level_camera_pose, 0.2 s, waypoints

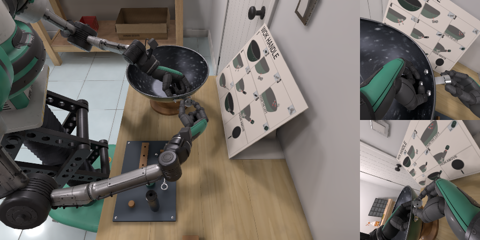R 22 489 455, -26 -5 97, 93 27 26, 11, tips 15 29 124, 15 64 125, 7 45 63, -10 43 56, -22 42 51. L 1 526 508, 32 56 -76, -82 -25 -52, 8, tips 17 -30 107, 18 -63 108, 6 -43 74, -9 -40 64, -21 -39 58. Base. Camera 646, -1 78 62, 100 1 0
R506622364474495597593527526011t500500500i500500500m500500500r500500500l500500500 L500632377532556424418475448008t500500500i500500500m500500500r500500500l500500500 B500500500

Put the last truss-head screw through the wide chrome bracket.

R505622364474495597593527526000t505537483i507464482l501499501 L499631378532556423418475448008r500500501l500500501
